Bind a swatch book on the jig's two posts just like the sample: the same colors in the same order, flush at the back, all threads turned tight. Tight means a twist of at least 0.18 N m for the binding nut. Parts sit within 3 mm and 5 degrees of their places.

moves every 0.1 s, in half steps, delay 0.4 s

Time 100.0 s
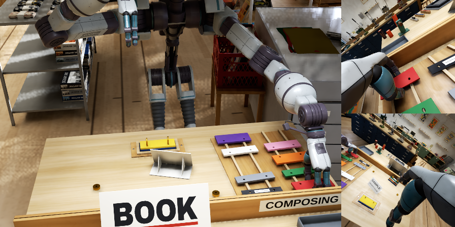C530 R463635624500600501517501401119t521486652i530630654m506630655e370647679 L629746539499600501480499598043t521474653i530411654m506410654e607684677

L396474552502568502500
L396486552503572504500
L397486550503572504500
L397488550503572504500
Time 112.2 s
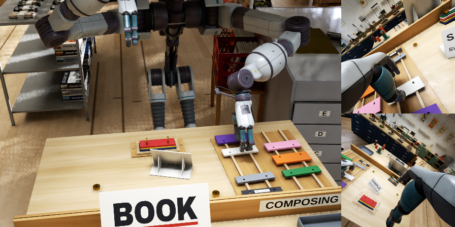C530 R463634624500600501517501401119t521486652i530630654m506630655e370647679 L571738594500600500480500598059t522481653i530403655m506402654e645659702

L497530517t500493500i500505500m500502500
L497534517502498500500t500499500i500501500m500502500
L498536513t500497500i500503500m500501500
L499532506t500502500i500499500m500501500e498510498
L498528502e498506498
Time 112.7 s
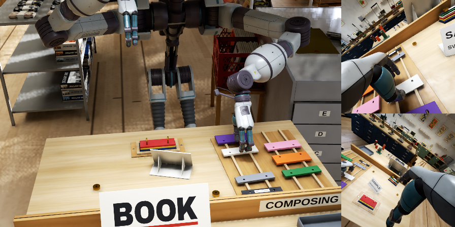C530 R463634624500600501517501401119t521486652i530630654m506630655e370647679 L571741595500600500480500598054t522479653i530405655m506404654e645660702

L498520500
L500512500
hold
L500500500
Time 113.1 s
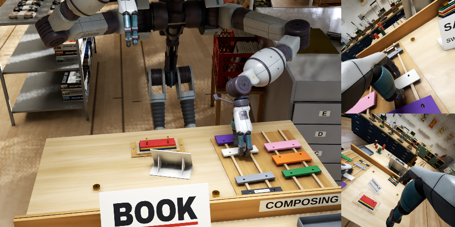C530 R463634624500600501517501401119t521486652i530630654m506630655e370647679 L571748597500600501480499598051t522477653i530407655m506405654e646663702

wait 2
Lt500497500i500504500m500503500
Lt500495500i500505500m500504500
Li500505500m500504500
Lt500496500i500505500m500504500
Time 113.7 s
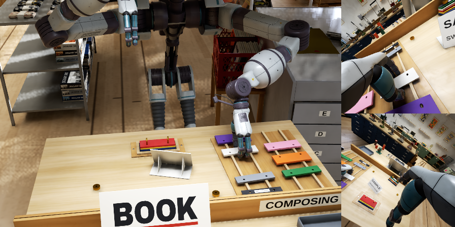C530 R463634624500600501517501401119t521486652i530630654m506630655e370647679 L571750597500600501480499598052t522478653i530406655m506406654e645664702

Lt500497500i500505500m500504500
Lt500497500i500505500m500504500
Lt500501500i500501500m500504500
Lt499500500i500501500m500499500
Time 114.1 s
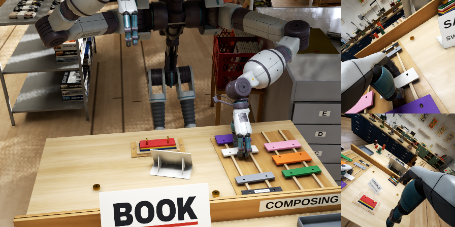C530 R463634624500600501517501401119t521486652i530630654m506630655e370647679 L571750597500600501480499598044t522474653i530411655m506410654e645664702

Lt500494499i500504499m500500499
Lt501488498i500508498m500501499
Lt501485497i500510498m500504499
hold
L500492500m500505500
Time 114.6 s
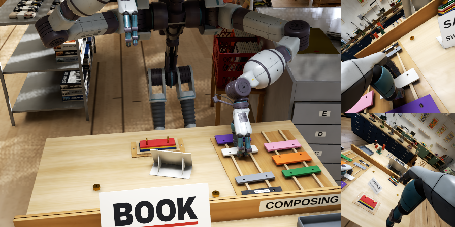C530 R463634624500600501517501401119t521486652i530630654m506630655e370647679 L571750597500600501480499598041t521475653i530414655m506413654e645664702

L500480500
L496456501t502487498m500504499
L488428502e502464502
L466410504500502498500e492454491
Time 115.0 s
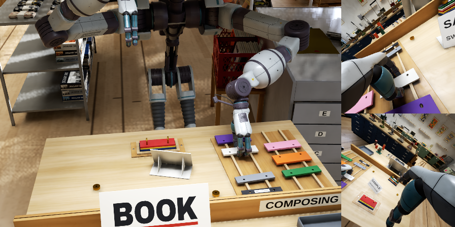C530 R463634624500600501517501401119t521486652i530630654m506630655e370647679 L571750597500600501480499598038t521472653i530415655m506413654e645664702

L440410507e480454479
L415426512500504500500e467462467
L399440513e455468457
L391458514e446478451
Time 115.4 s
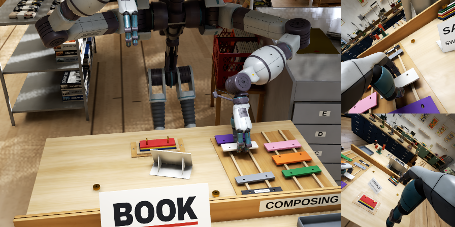C530 R463634624500600501517501401119t521486652i530630654m506630655e370647679 L570742597500600500480500598037t522472653i530415655m506414654e646661702

L387466515500502500500e440482448
L385480515500504500500e433488447
L383492518e429496446
L381496516500504500500e425496447
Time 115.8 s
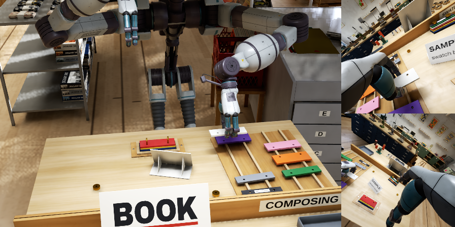C530 R463635624500600501517501401119t521486652i530630654m506630655e370647679 L555726600500600500482500598037t522472653i530415655m506414654e640653697

L381500516500504500500e417498446
L381498514500504500500e413498449
L381498516500504500500e412500453
L383506518e408504456
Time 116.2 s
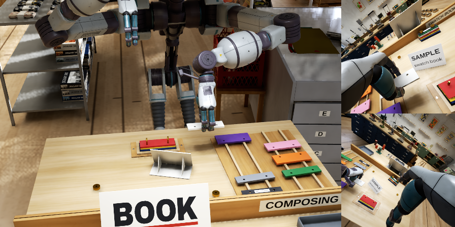C530 R463634624500600501517501401119t521486652i530630654m506630655e370647679 L531721603500600500483500599037t522472653i530415655m506414654e627650686

L385512515500504500500e407508460
L401532514e417520467
L425556510e434534476
L456564506e459538485
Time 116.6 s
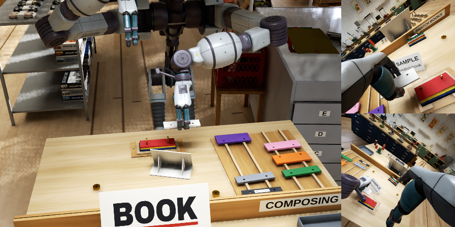C530 R463635624500600501517501401119t521486652i530630654m506630655e370647679 L507721606500600500486500599037t522472653i530415655m506414654e610650675

L480552502e478530492
L494528501
L498512502
hold
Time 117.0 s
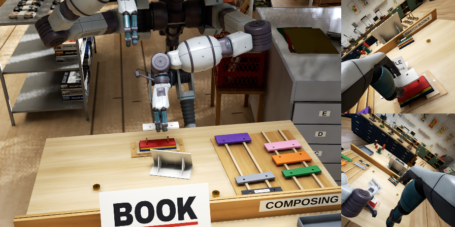C530 R462635624500600501517501401119t521486652i530630654m506630655e370647679 L487727609501600500488500599037t522472653i530415655m506414654e593653669

L500500500
hold
hold
hold
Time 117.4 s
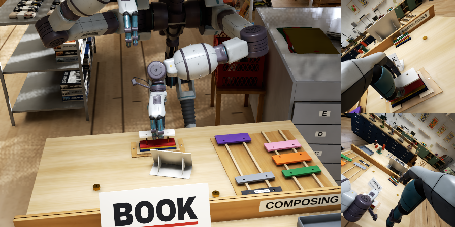C530 R463634624500600501517501401119t521486652i530630654m506630655e370647679 L484735609501600500488500599037t522472653i530415655m506414654e590658667

hold
hold
hold
L500504500
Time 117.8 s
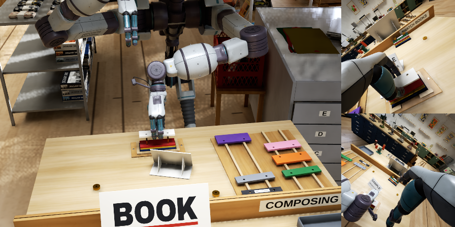C530 R463634624500600501517501401119t521486652i530630654m506630655e370647679 L484735609500600500488500599037t522472653i530415655m506414654e590658667

L500508498
L500512498500498500500
L500512498
L502512500
L502512500
L500510500
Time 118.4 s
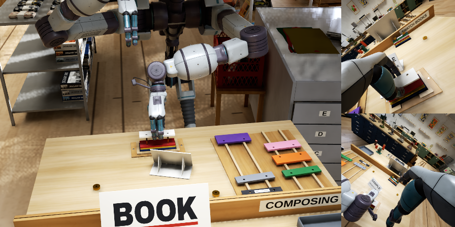C530 R463634624500600501517501401119t521486652i530630654m506630655e370647679 L484735609500600500488500599037t522472653i530415655m506414654e590658667

L500512500
L500512500
L500514500
L500512500
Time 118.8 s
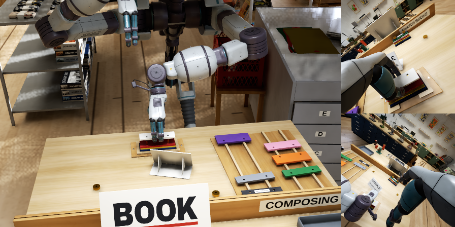C530 R463634624500600501517501401119t521486652i530630654m506630655e370647679 L484738609500600500487500599037t522472653i530415655m506414654e589660667

L500512500
L500512500
L500510500e498500500
L500508500e498498500
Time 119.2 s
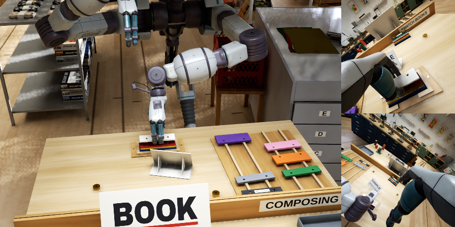C530 R463634624500600501517501401119t521486652i530630654m506630655e370647679 L484740609500600500487500599037t522472653i530415655m506414654e589662667

L500506500
hold
hold
hold
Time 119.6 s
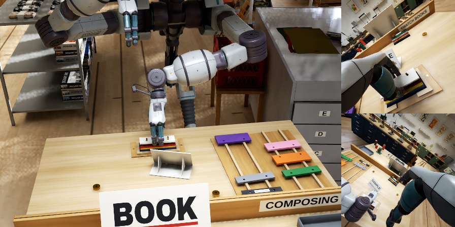C530 R463634624500600501517501401119t521486652i530630654m506630655e370647679 L484743609500600500487500599037t522472653i530415655m506414654e589663667

Lt500493499i500505499m500502499
L500500500t501500500i500501500m500501500
Lt500501500i500499500m500499500
Li500499500
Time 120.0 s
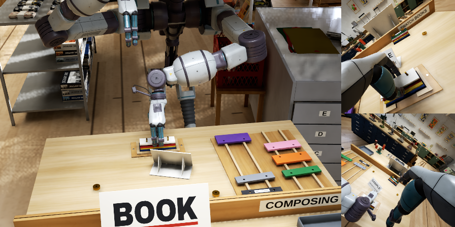C530 R463634624500600501517501401119t521486652i530630654m506630655e370647679 L484744609500600500487500599037t522472653i530415655m506414654e589663667

Lt500501500i500499500m500498500
Li500499500
Lt500505500i500495500m500495500
Li500492500m500494500
Li500494500
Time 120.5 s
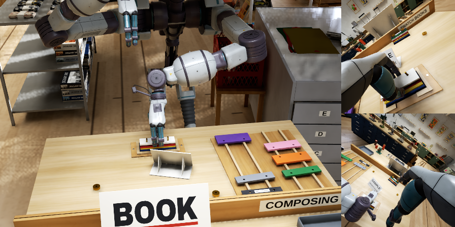C530 R463634624500600501517501401119t521486652i530630654m506630655e370647679 L484744609500600500487500599041t522474653i530413655m505413654e589663667

Lt499501500
hold
hold
hold
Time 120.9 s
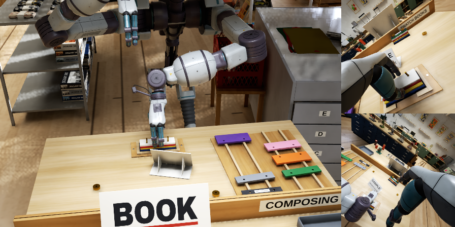C530 R463634624500600501517501401119t521486652i530630654m506630655e370647679 L484744609500600500487500599049t522477653i530409655m505408654e589663667

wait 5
L500498500
L500492500
L500476500
L500454500
L507432497e511460502
L517416495e521448506
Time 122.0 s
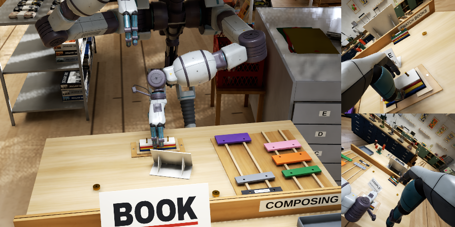C530 R463634624500600501517501401119t521486652i530630654m506630655e370647679 L484744609500600500487500599053t521479653i530406655m505406654e589663667

L536418487e535450512
L559436481e550462519
L582462471502498500500e566478524
L597480466e573490529
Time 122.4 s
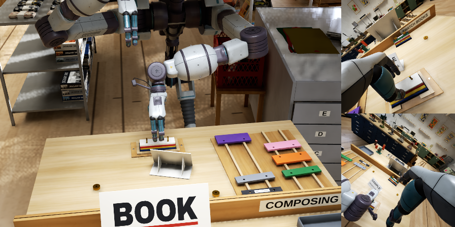C530 R463635624500600501517501401119t521486652i530630654m506630655e370647679 L485733608500600500487500599053t521479653i530406655m505406654e590659668

L607494462500498500500e575498533
L609498461500498500500e574498535
L609502463500498500500e567502534
L607500462500498500500e568504536
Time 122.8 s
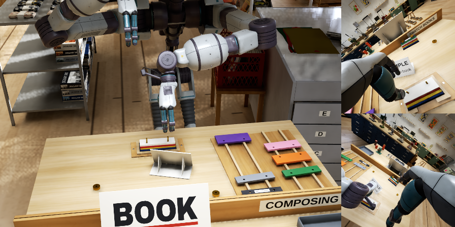C530 R463634624500600501517501401119t521486652i530630654m506630655e370647679 L498722604500600500486500599053t521479653i530406655m505406654e599651671

L608498459e564502537
L607504462500498500500e558504536
L607506462500496500500e554506537
L607510462e549510536
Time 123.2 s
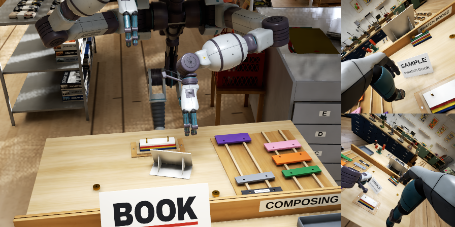C530 R463635624500600501517501401119t521486652i530630654m506630655e370647679 L520721596501600500485500599053t521479653i530406655m505406654e614650678

L607516462e547512534
L607520462498498500500e540514529
L607520462e538514530
L607520462498498500500e534514528
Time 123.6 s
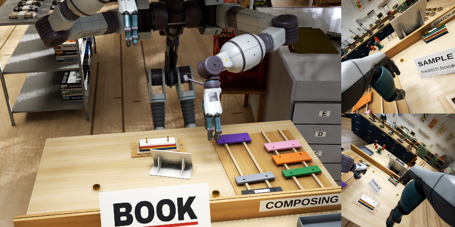C530 R463634624500600501517501401119t521486652i530630654m506630655e370647679 L541722588500600500483500599053t521479653i530406655m505406654e626651685

L607522464500498500500e529514525
L605522464500496500500e524514522
L605522462e520516519
L607522462e517516515
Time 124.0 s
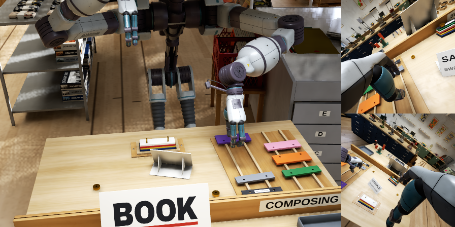C530 R463634624500600501517501401119t521486652i530630654m506630655e370647679 L563726581500600500482500598053t521479653i530406655m505406654e635654692

L607520462498498500500e515514514
L605524464e510516508
L605520462
L605520462498498498500
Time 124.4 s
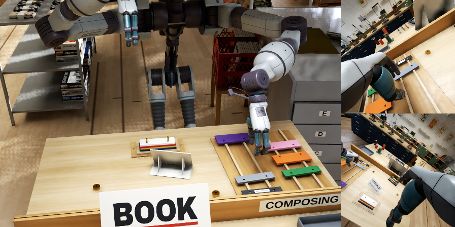C530 R463634624500600501517501401119t521486652i530630654m506630655e370647679 L585730573500600501481499598053t521479653i530406655m505406654e640657696

L601522463500496498500
L593520466e493516493
L574514472e490510490
L554510482
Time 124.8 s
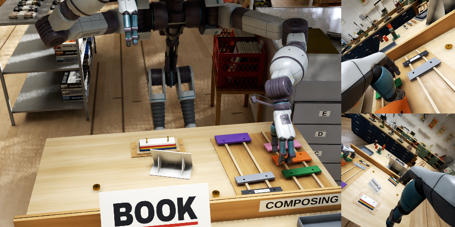C530 R463634624500600501517501401119t521486652i530630654m506630655e370647679 L606734566499600500480500598053t521479653i530406655m505406654e642660698

L526502489
hold
hold
L500498498
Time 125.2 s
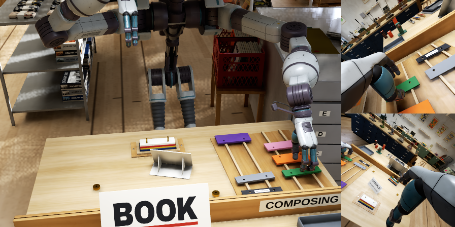C530 R463635624500600501517501401119t521486652i530630654m506630655e370647679 L624738559500600501478499598053t521479653i530406655m505406654e640664696

hold
hold
hold
hold
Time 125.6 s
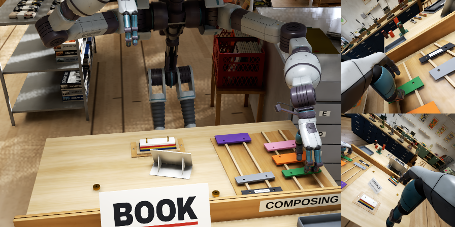C530 R463634624500600501517501401119t521486652i530630654m506630655e370647679 L626738559500600500478500598053t521479653i530406655m505406654e639665696

L499508506t500497500i500503499m500503500
L498516511t500495500i500504499m500501500
L499530516t500498500i500502500
L497534517t500498500i500501500m500501500
L498538513t500501500
L499532504t500501500
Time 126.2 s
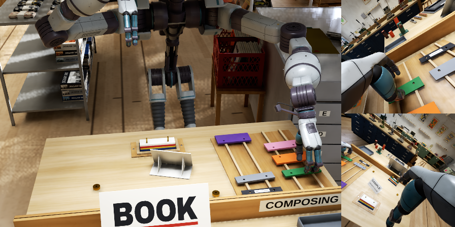C530 R463634624500600501517501401119t521486652i530630654m506630655e370647679 L626739559500600500478500598052t521478653i530406655m505406654e640665696

L500526500t500501500
L500520500t500499500
L500512500t500499500
hold
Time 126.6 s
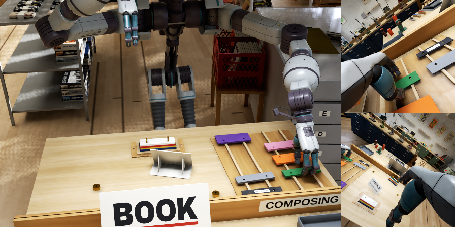C530 R463634624500600501517501401119t521486652i530630654m506630655e370647679 L626745562500600500478500598046t521475653i530409654m505408654e641667698

hold
hold
hold
Lt500496500i500503500m500503500
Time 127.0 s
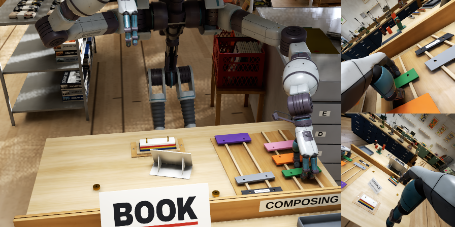C530 R463634624500600501517501401119t521486652i530630654m506630655e370647679 L626750562500600500478500598046t521475653i530409654m505408654e641670698

Lt500495500i500504500m500505500
Lt500495500i500504500
Lt500496500i500504500m500505500
Lt500496500i500504500m500505500
Lt500496500i500504500m500505500
Lt500499500i499500500m501500500
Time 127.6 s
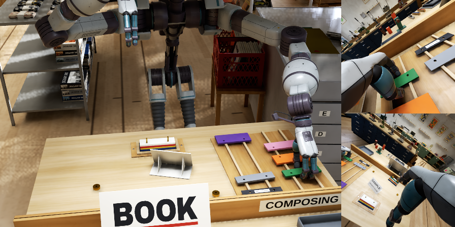C530 R463634624500600501517501401119t521486652i530630654m506630655e370647679 L626750562500600500478500598041t521472653i530412654m506411654e641670698

Lt500494498i500502499m500501499
Lt501488497i500505499m500502499
Lt501486496i500508498m500505498
L500494500t501487497e502490502
